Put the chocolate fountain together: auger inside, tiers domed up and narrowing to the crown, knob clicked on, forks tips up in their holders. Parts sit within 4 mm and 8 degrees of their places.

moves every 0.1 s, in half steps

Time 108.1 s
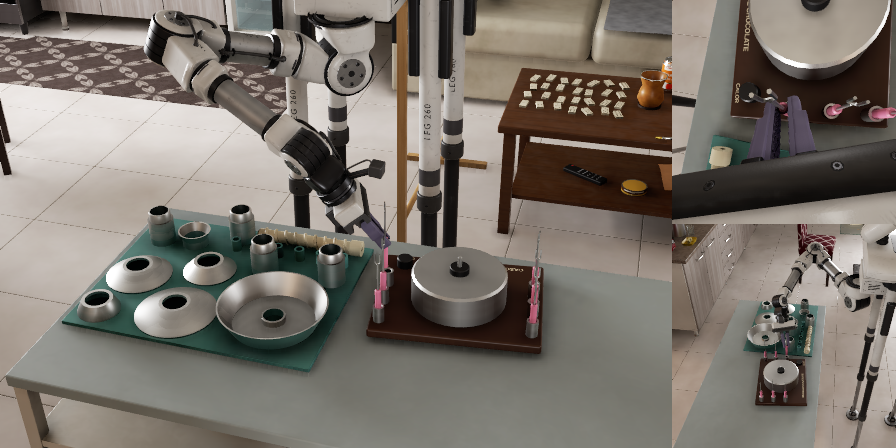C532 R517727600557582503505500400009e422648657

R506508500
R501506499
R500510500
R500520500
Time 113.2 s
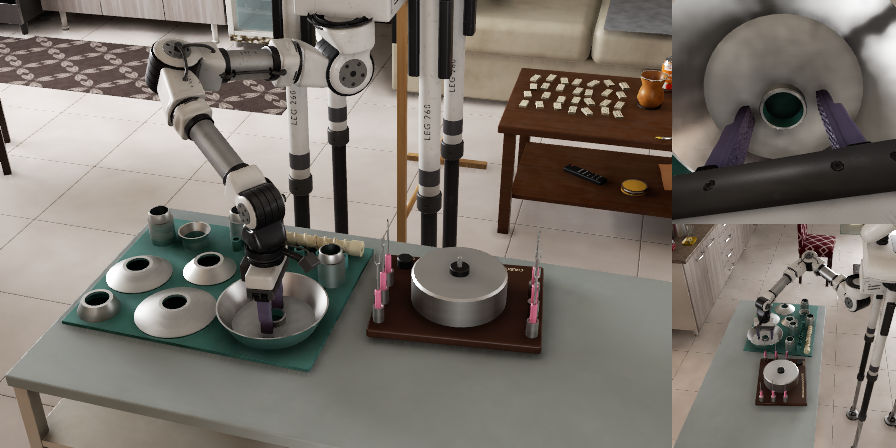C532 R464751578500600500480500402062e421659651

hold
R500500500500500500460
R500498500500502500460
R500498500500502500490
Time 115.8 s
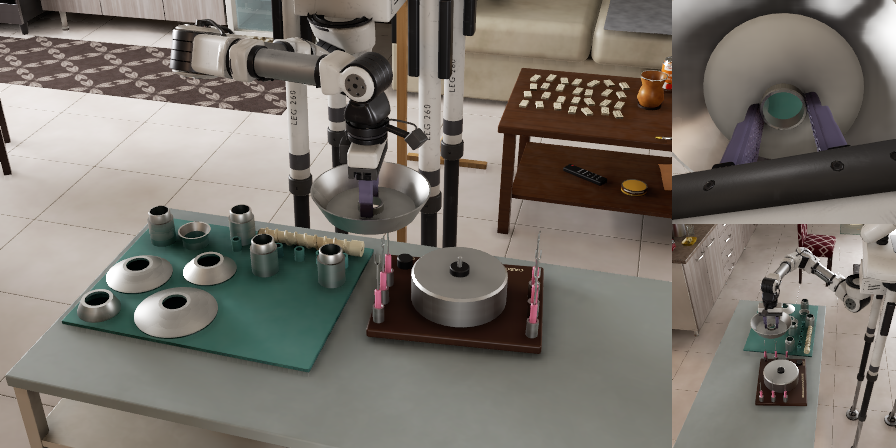C532 R512697583500600500479500402043e436646636

R611514513
R609526512
R602540511
R598550509
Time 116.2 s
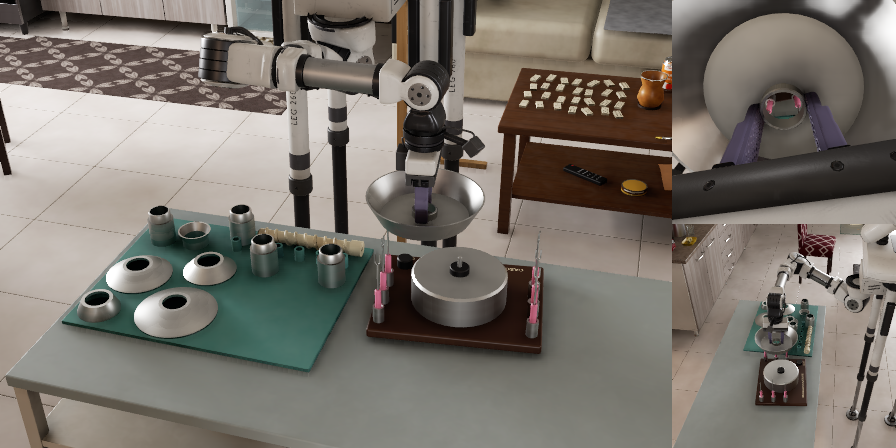C532 R532703585500600500479500402043e450645624

R587566510
R571580509
R544588506
R521586504
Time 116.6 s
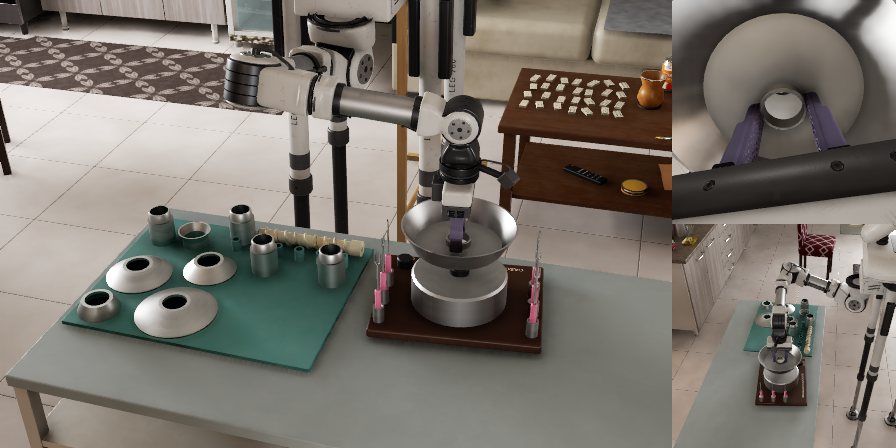C532 R547721586500600500479500402043e462652615

R504568501
R500544500
R500520500
R500504500
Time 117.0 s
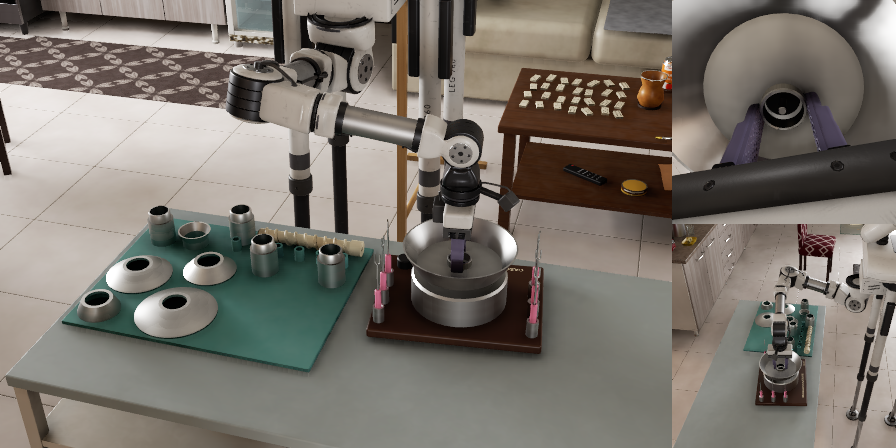C532 R548729586500600500479500402043e462657613

hold
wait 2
R501500501
hold
R501506501
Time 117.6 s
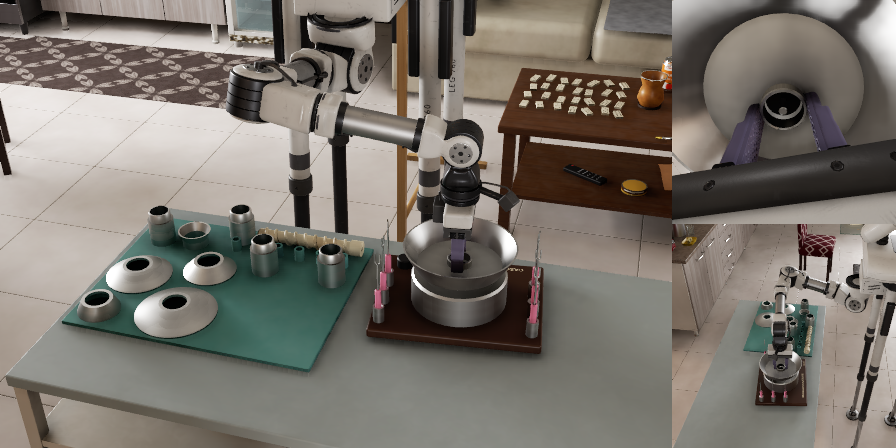C532 R548730587500600500479500402043e462657613

R500512500
R500520500
R500522500
R501514501
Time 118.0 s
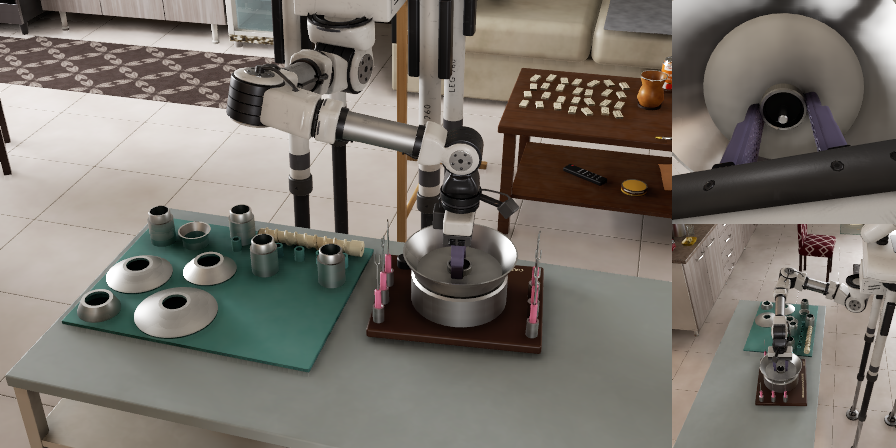C532 R548733587500600500479500402043e463658612

hold
hold
R500506500500500500515
hold
hold
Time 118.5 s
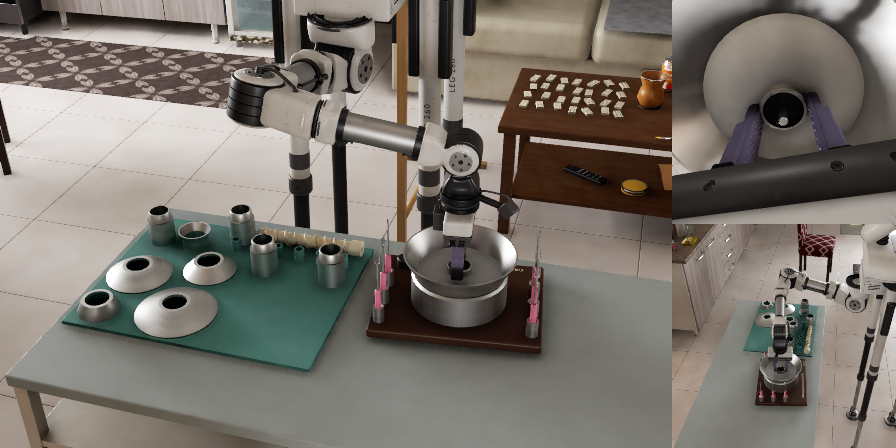C532 R548733587500600500479500402043e463659612

hold
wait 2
R500496500
R500482500
R500456500
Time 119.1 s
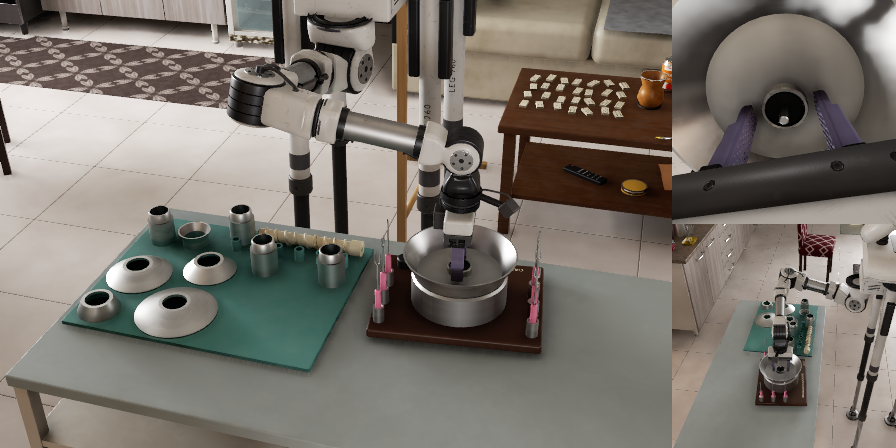C532 R548733587500600500479500402058e463658612

R499428499
R507414493
R519412482
R529424478
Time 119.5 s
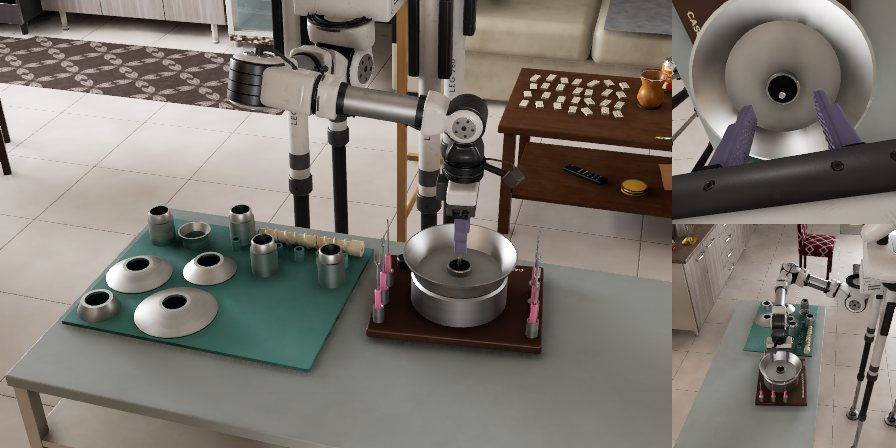C532 R549718586500600500479500402058e464650614

R530444476
R523472481
R514498488
R505510494
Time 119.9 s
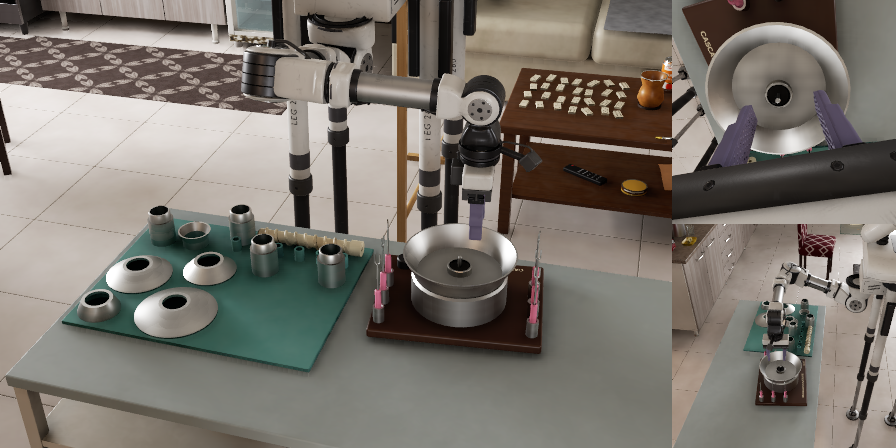C532 R554709581500600500479500402058e470648613

hold
hold
hold
B495500500
B484500500
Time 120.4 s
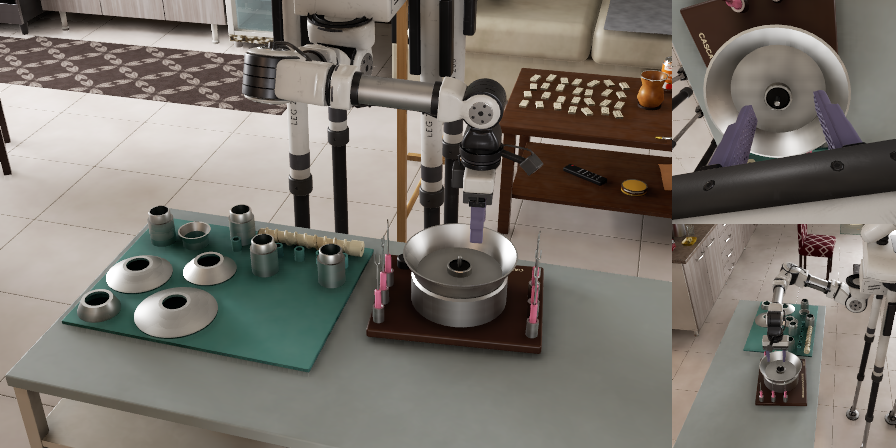C532 R555710581500600500479500402058e470648613

B470500500
B464500500
B469500501
B485500501
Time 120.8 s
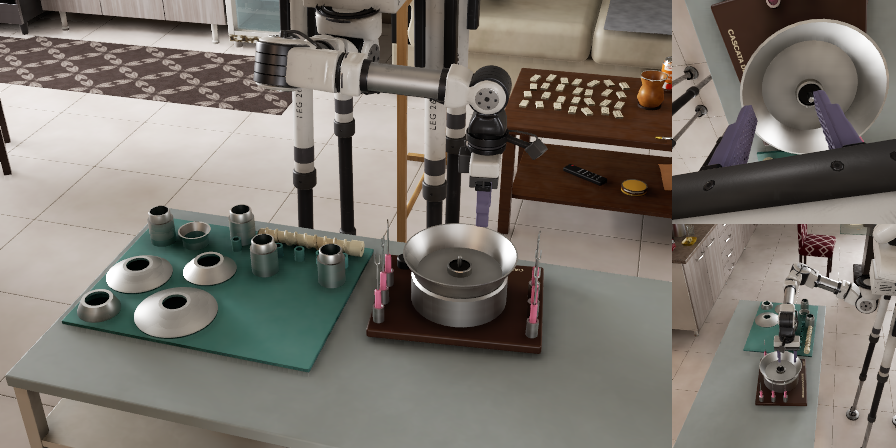C532 R559709594500600499479499402058e474648625

hold
hold
hold
hold
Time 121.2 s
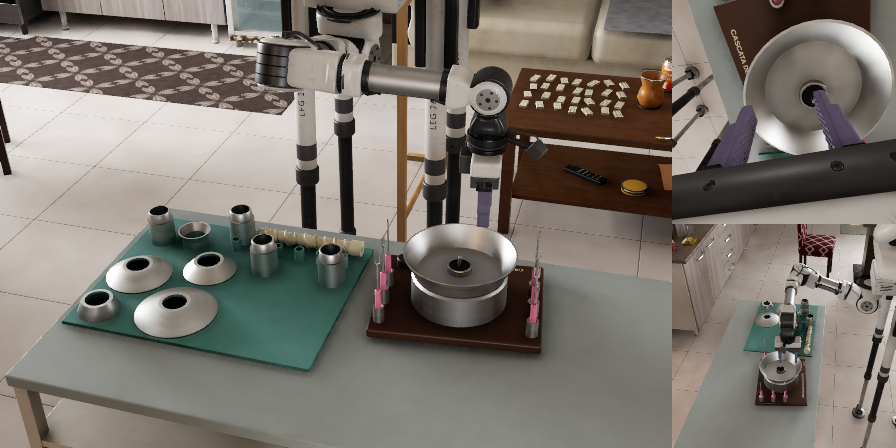C532 R559710594500600500479500402058e474648625

hold
hold
R496484502
R490468505500502500500
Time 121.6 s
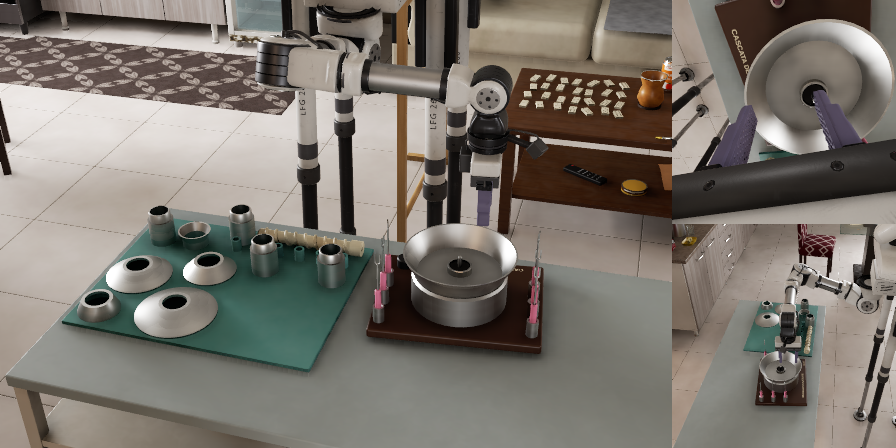C532 R559708594500600500480500402058e474648626

R471464514e472490515
R448474523500504500503e448512517
R425488534500506500500e425520528
R409500541500506500500e411514543
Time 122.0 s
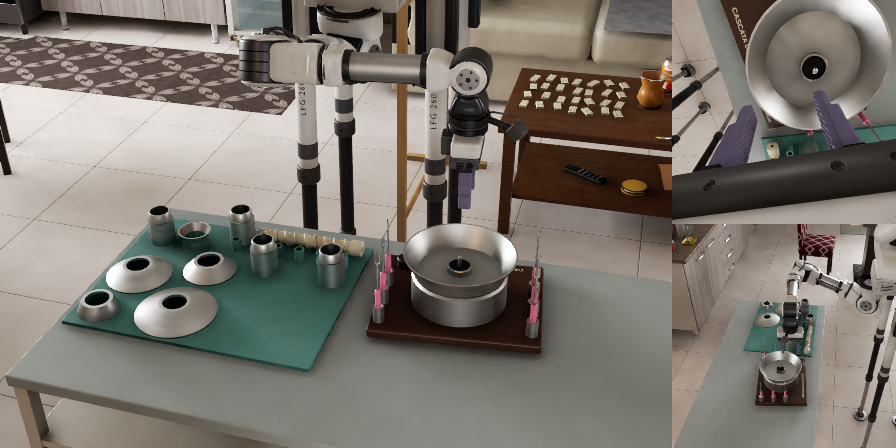C532 R552703598500600499477500403058e464649630

R401508547501506501500
R401510547501506501504
R400510546501506501500
R400512546500506500500
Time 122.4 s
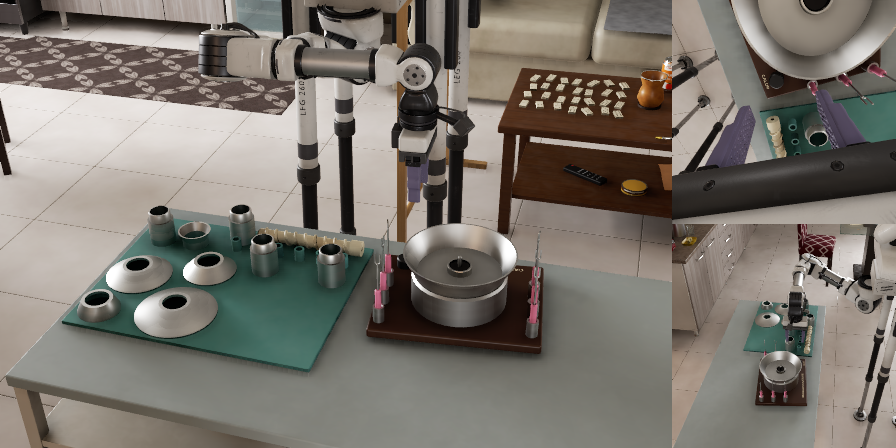C532 R529704608500600499473499404062e445650643

R401514547500506500500
R401514547503506500503
R401514544503506500500
R401516544501506501500
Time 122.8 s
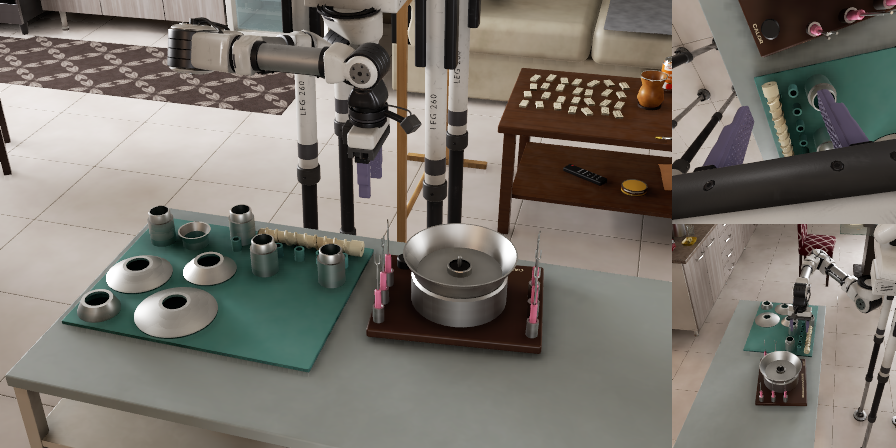C532 R508707618501600500468500405065e428654662

R403518546501506501500
R403520546501506501500
R403520546500506500500
R403522546500506500500
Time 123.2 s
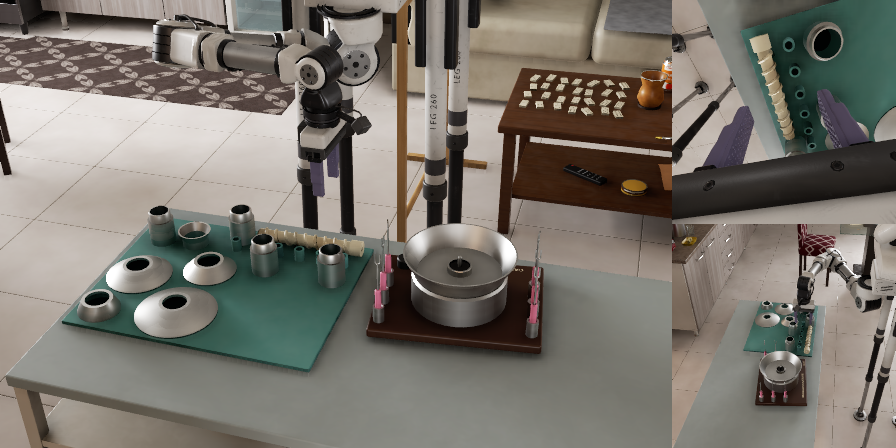C532 R487711628501600500464500407065e418660686

R402522543501506501500
R402524543501506501500
R404524544501506501500
R404526544500506500500
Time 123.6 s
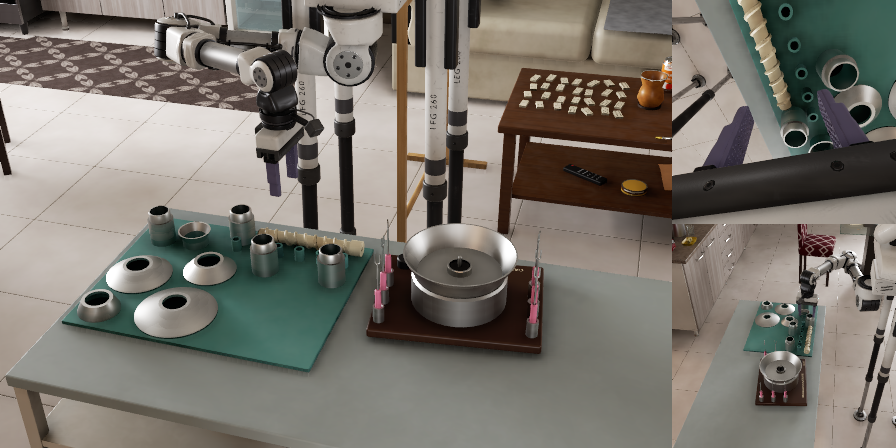C532 R467716638501600500460500408065e414667711

R404526544500506500500
R408528543500506503500
R428538534500506503500
R450546522501506501500
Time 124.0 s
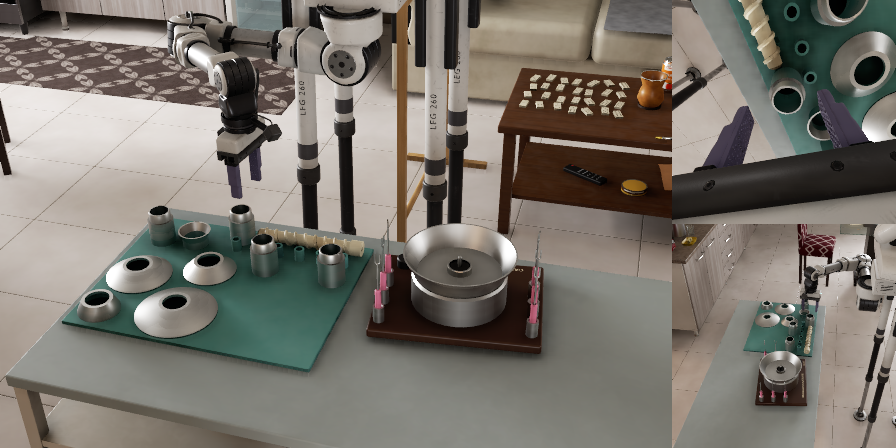C532 R449723646500600500456500410065e417674731

R473544511
R490534505
R499518501
R500506500
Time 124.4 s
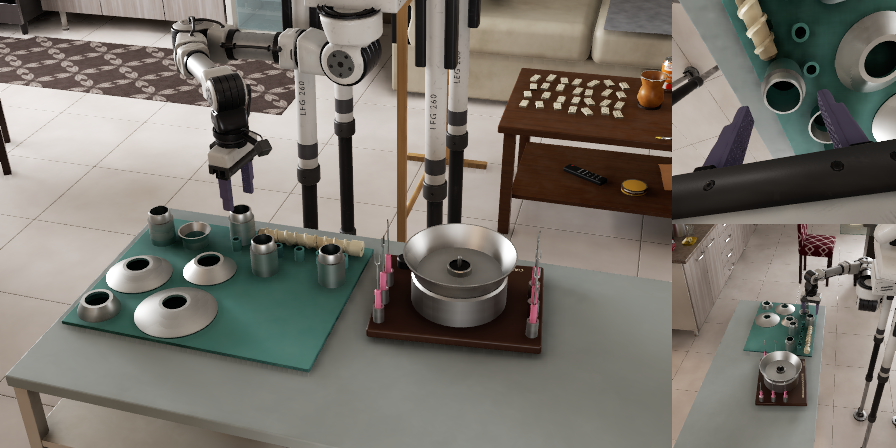C532 R445730648500600501455501411065e418678734

hold
hold
R500514500
R500530500e500526506
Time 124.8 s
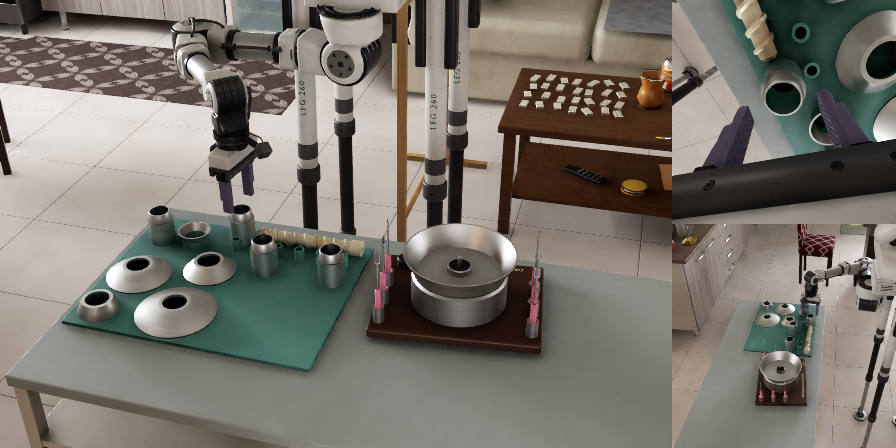C532 R445732648500600501455501411065e418678734

R500544500e502534504
R501552501e502530507
R501548501
R500536500
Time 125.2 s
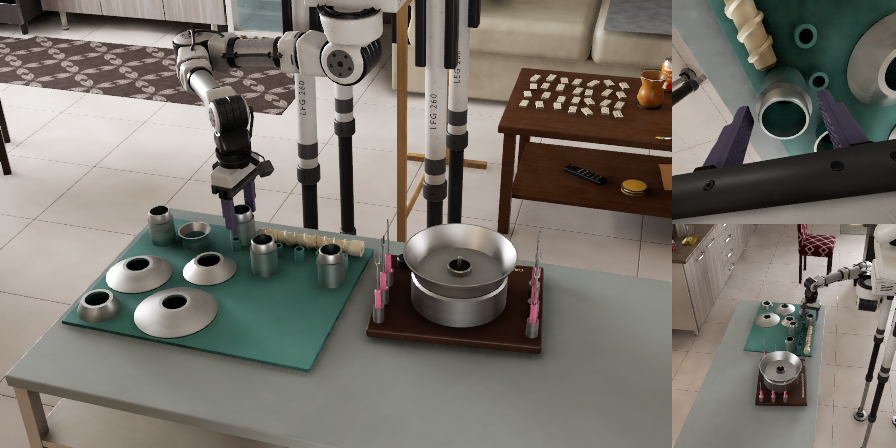C532 R445742648500600501455501411065e419684734

R500518500
R500506500
hold
R500500500499500499460
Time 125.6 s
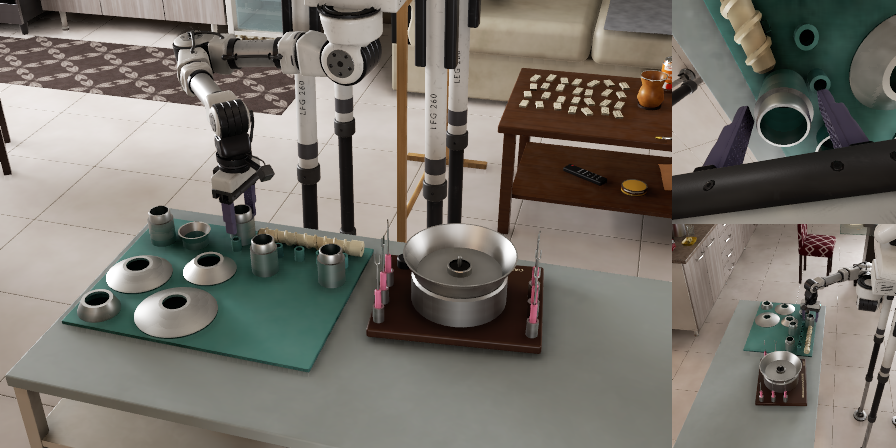C532 R445743648500600501455501411065e419685734

R500502500499500499460
R500502500500500500460
R500500500500500500460
R500500500500500500460
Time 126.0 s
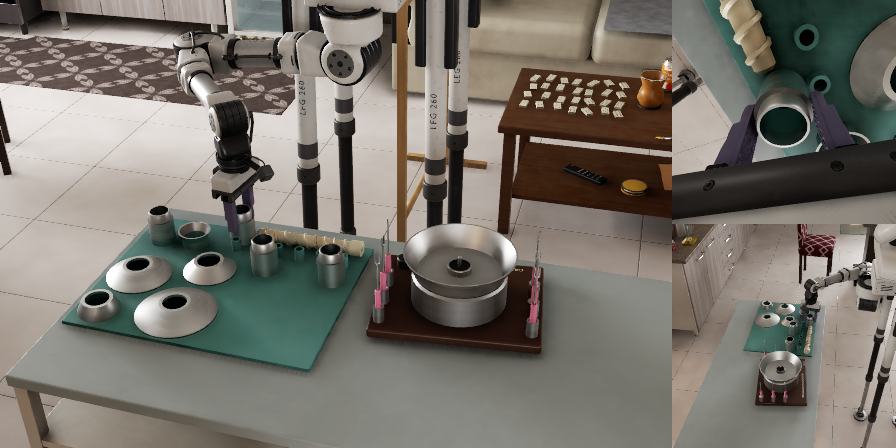C532 R445744648500600500455500411050e419685735

R500500500500500500490
R500500500500500500490
R500500500500500500490
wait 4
R500482500
R501462499
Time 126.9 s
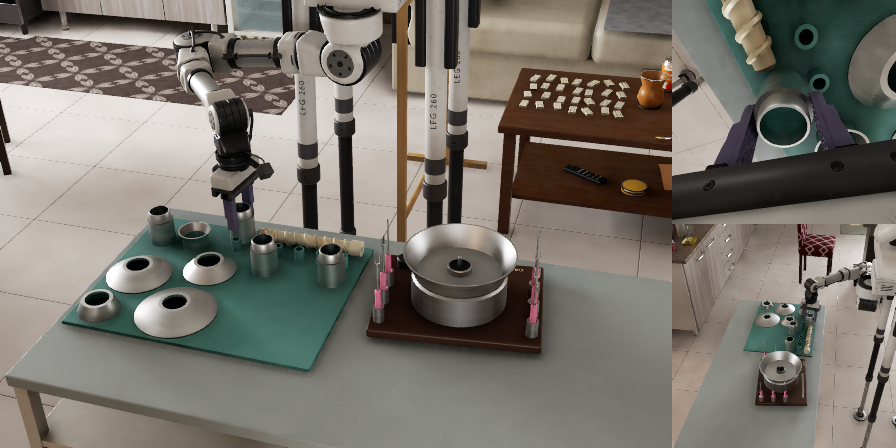C532 R445741648501600500455500411050e419685735

R507436498
R514418497
R531408493
R548410490
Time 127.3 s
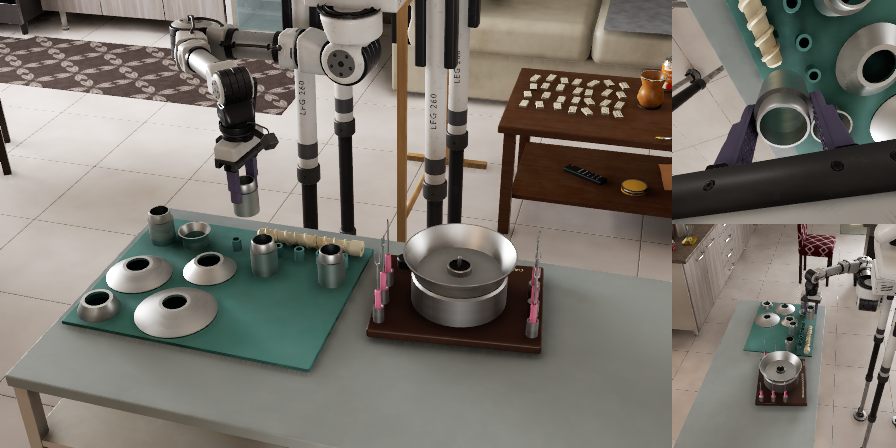C532 R450724647500600500455500411050e417676732

R570430483
R588452479
R601474474
R605488470
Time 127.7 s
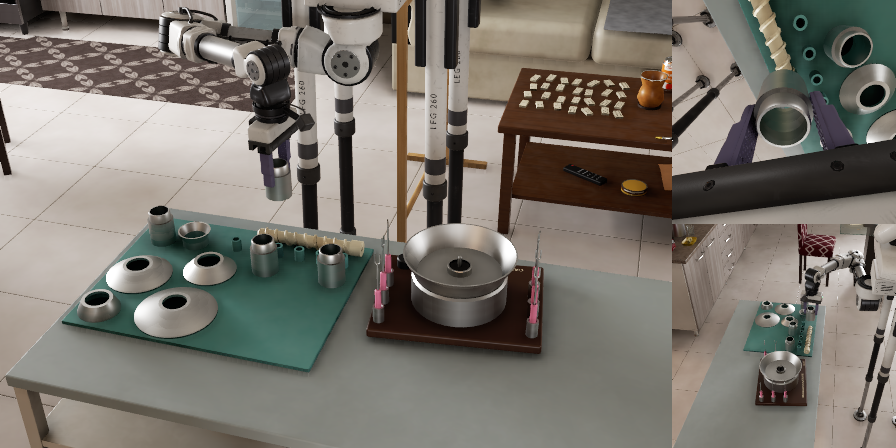C532 R469715642500600500455500411050e415667717

R606494465500500500500e499472378
R605494461e508472371
R600494457e522470368
R597492451e532472369
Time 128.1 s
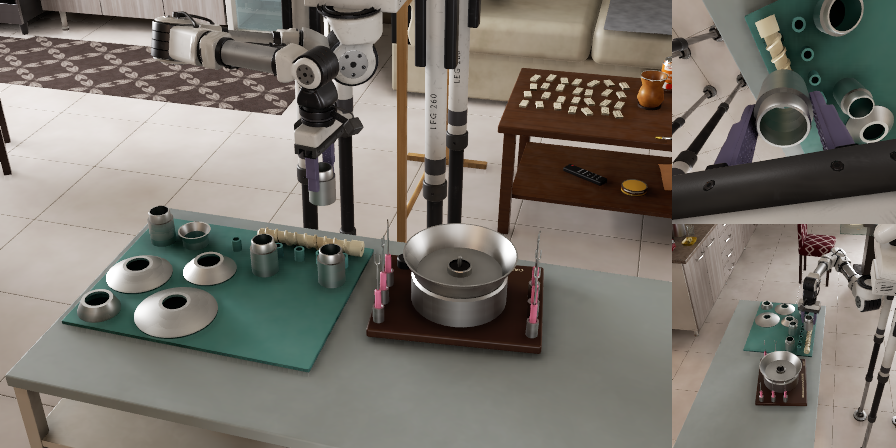C532 R488714635500600500455500411050e417660690

R596492447
R596494444
R593494439
R590492436
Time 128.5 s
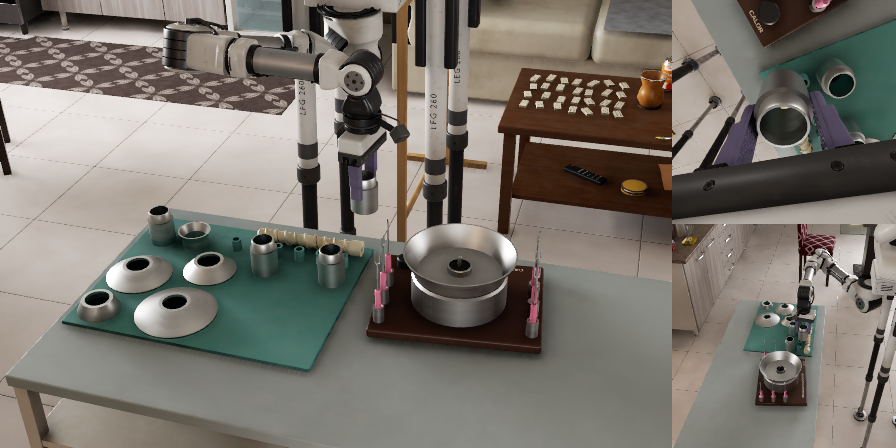C532 R510712621500600500455500411050e427655664

R588494435
R585494432
R584494428
R581492425
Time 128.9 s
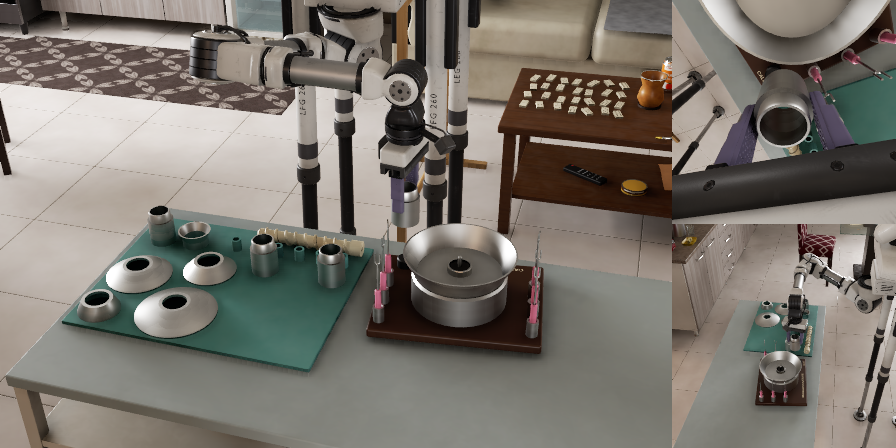C532 R528711607500600500455500411050e443652644

R579494424
R578496425
R573498428
R562504437
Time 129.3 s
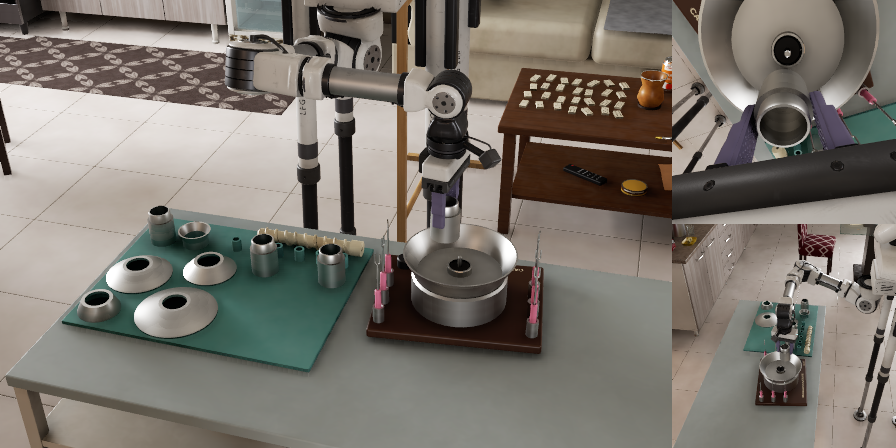C532 R544710591500600500455500411050e460652631

R542526455
R523546475
R508548488
R501536496501500499500
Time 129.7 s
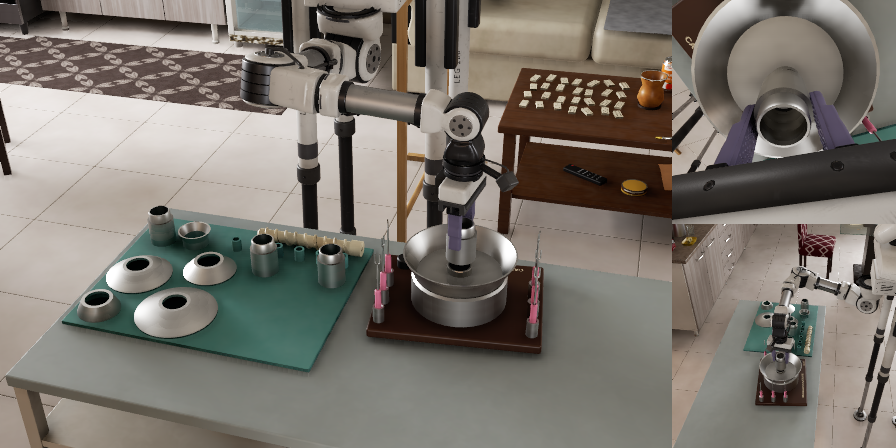C532 R549719587500600500455500411050e467656626

R499520499
R497506500500500500500
hold
hold
R500502500
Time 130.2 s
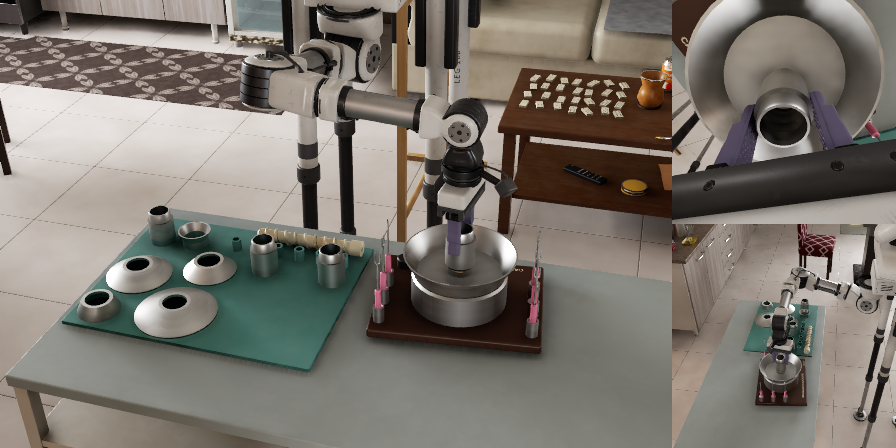C532 R548720587500600500455500411050e467657626

R500506497
R501510499
R500514500
R499520501
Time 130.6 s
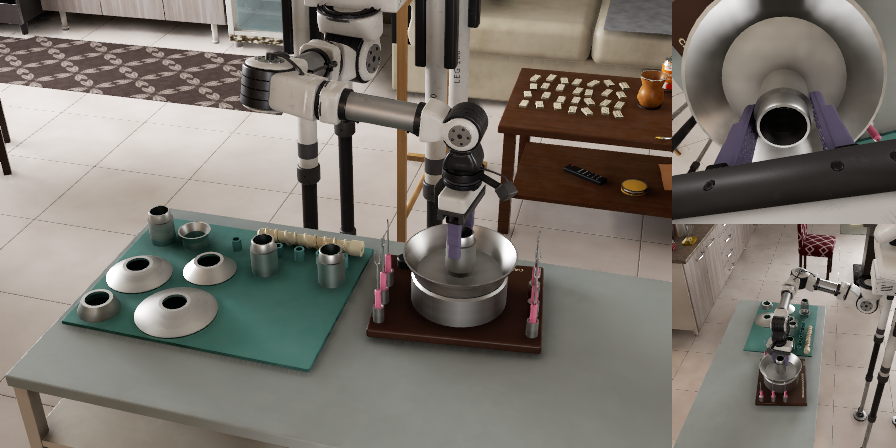C532 R548722586500600500455500411050e467658625

R499524501
R500516500
hold
R501506499
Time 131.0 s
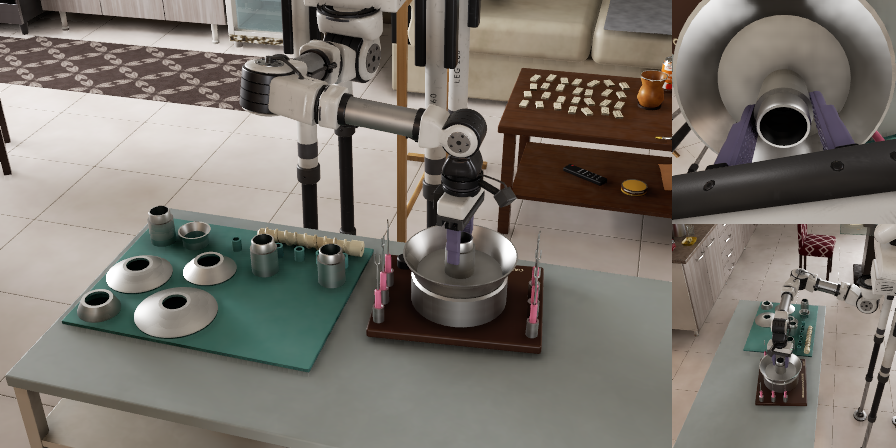C532 R548725587500600500455500411050e467660625

hold
R500506500500500500516
hold
hold
hold
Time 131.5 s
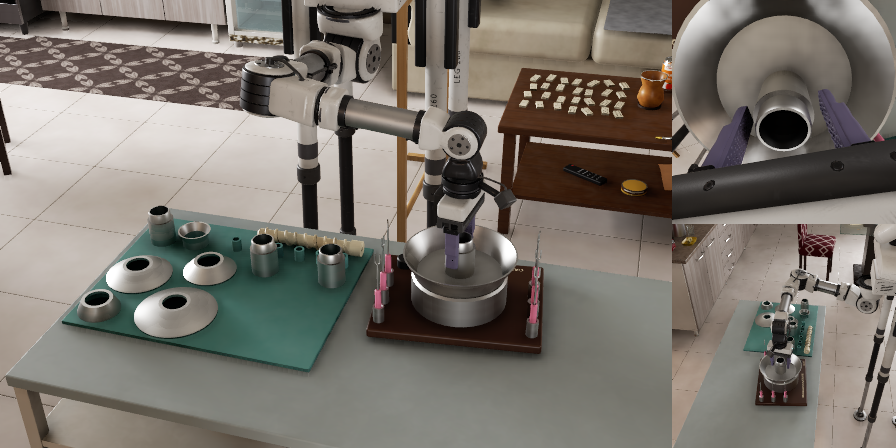C532 R548726587500600500455500411066e467660625

R500496500
R500480500
R500462500
R499440499
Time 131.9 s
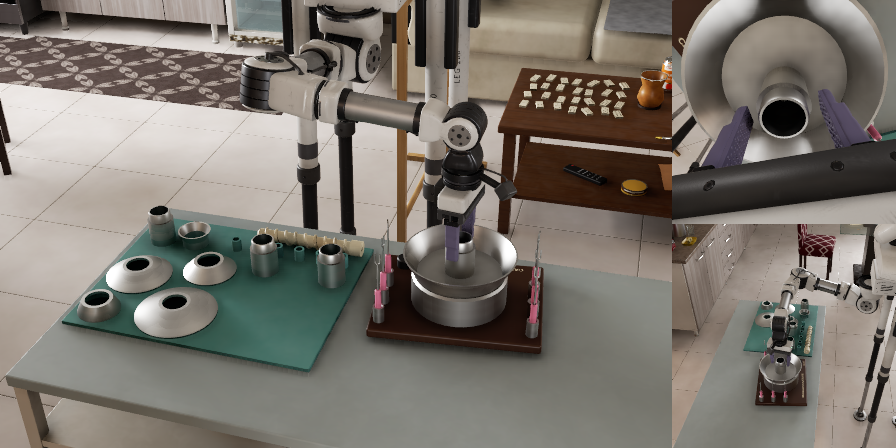C532 R548720587500600500455500411066e467658626

R492426500500500500493
R470436500
R446460499500500500486
R418488500500502500500
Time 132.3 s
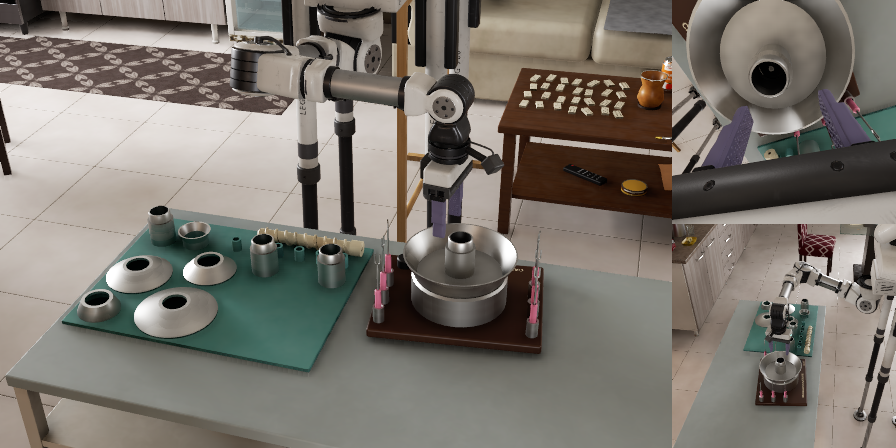C532 R540709586500600499455500411061e462652629

R401504501500502500478
R390512501e422518548
R388514500501502501493
R387514498
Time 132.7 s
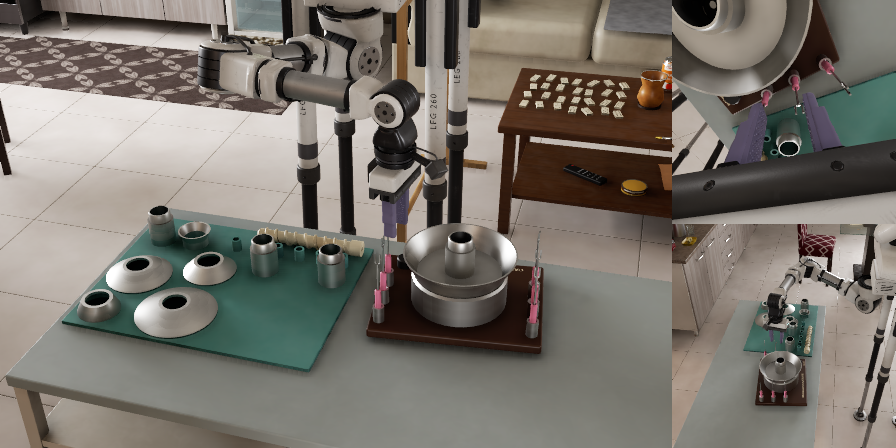C532 R517711587500600500453500412037e447655640

R388516500500502500492
R388516500
R388518500500500500493
R390518498501502501500
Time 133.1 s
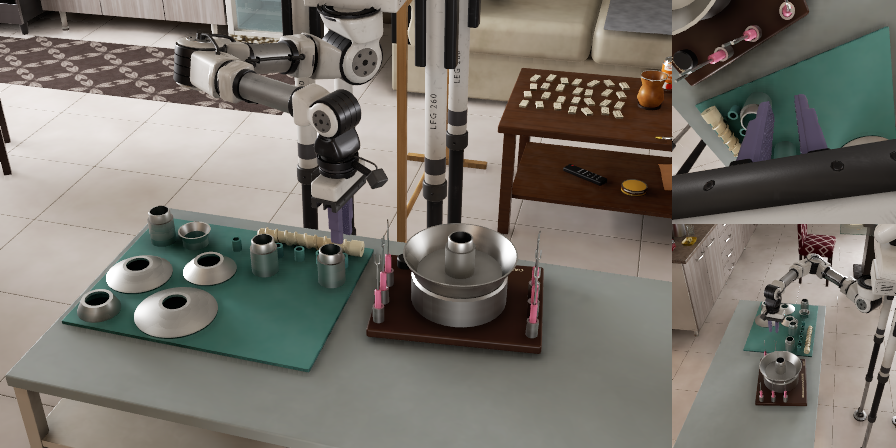C532 R494715587501600500453500412022e434658652

R390520498501502501493
R388522500
R390524501500502500497
R391524499
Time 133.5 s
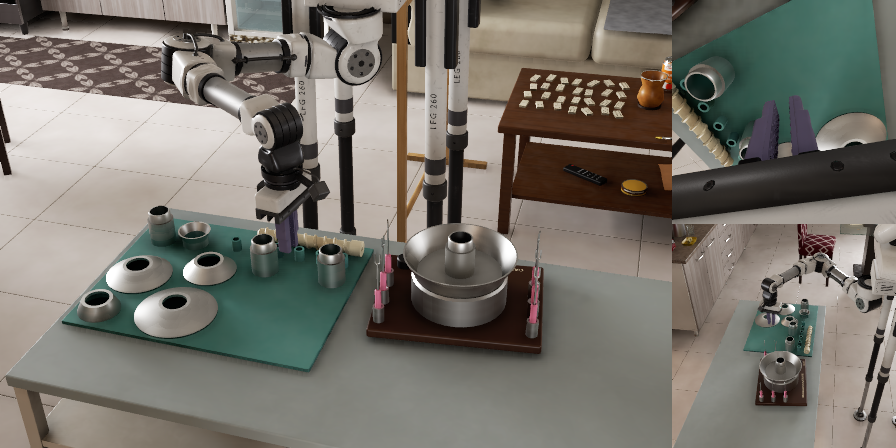C532 R470720587501600500451501413012e426661664

R391524499
R390526498
R391526499499502501500
R391528499
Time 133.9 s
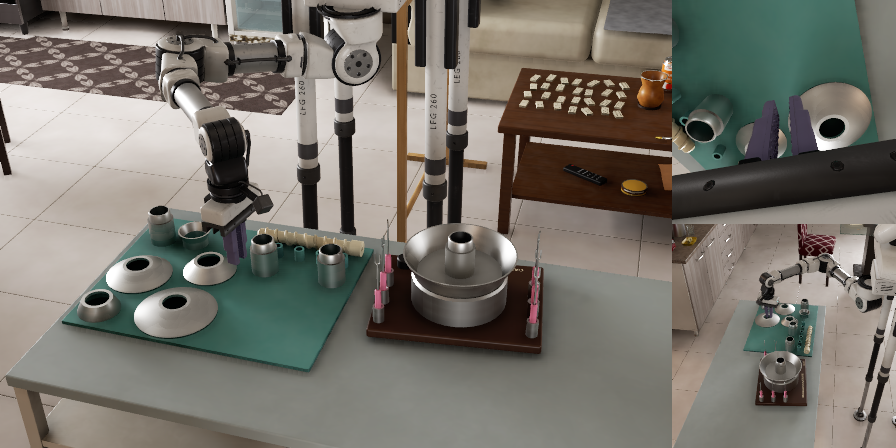C532 R448725587500600500451500413012e421665673

R391528499
R392530498500502500500
R397532499
R415542500
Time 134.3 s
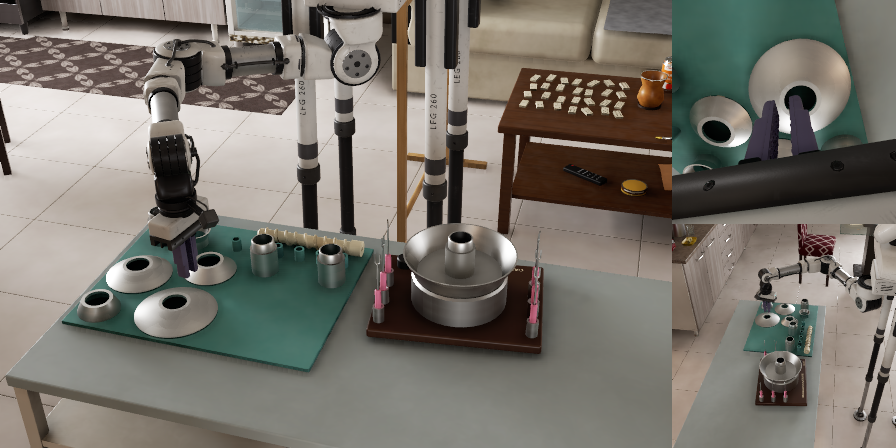C532 R425732587501600500450501413012e419669677

R439550501
R467546500
R487536499
R499520499
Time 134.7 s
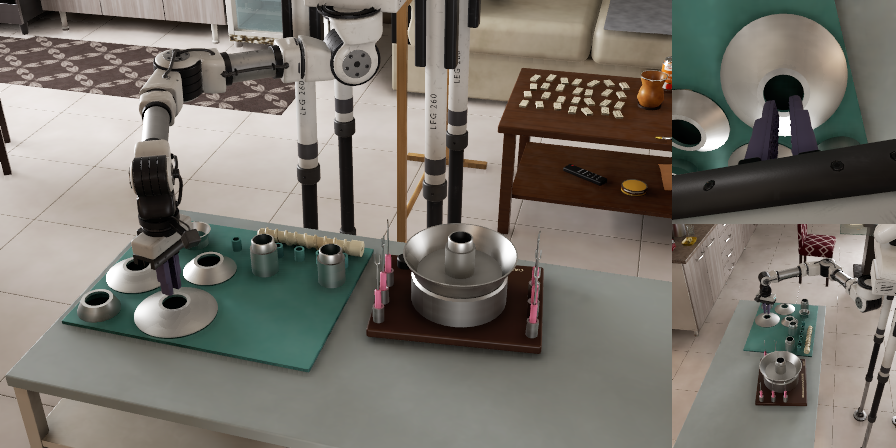C532 R419740588500600500450501413012e418674678

hold
hold
hold
R500514500500502500500
R500526500
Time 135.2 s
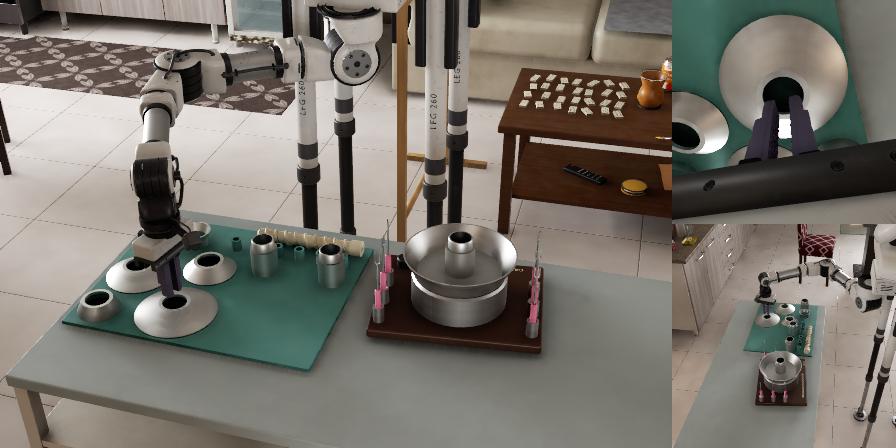C532 R419741587500600500450500414012e418675677

R500532500
R500528500500500500512
R500516500
R500506500
